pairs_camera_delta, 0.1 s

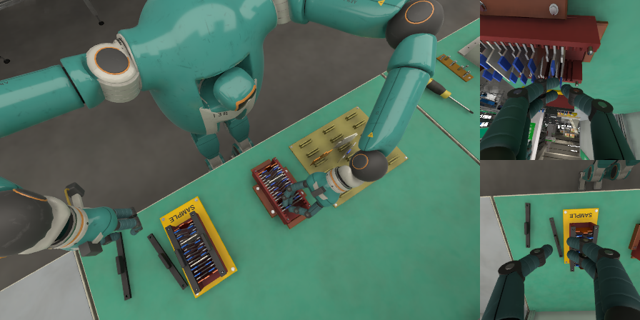R -253 153 460, 2 36 93, 85 -50 17, 21, tips 0 -20 145, 12 18 147, -12 18 147. L 147 131 618, -56 51 65, 48 84 -25, 3, tips 0 10 145, 12 -9 146, -12 -11 146. Base. Camera 713, -3 -36 -93

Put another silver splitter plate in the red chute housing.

R: position x=+0 y=+0 z=+0 grip=+1 thumb thumb_x=+0 thumb_y=+0 thumb_z=+0 index index_x=+0 index_y=+1 index_z=+0 middle middle_x=+0 middle_y=+1 middle_z=+0 | L: position x=+0 y=-4 z=-11 rotation rx=+0.0 ry=+0.0 rz=-0.1 grip=+10 thumb thumb_x=+0 thumb_y=+5 thumb_z=-1 index index_x=+0 index_y=-7 index_z=+1 middle middle_x=+0 middle_y=-3 middle_z=+0 | base forward=+0 left=+0 turn_left=+0.0
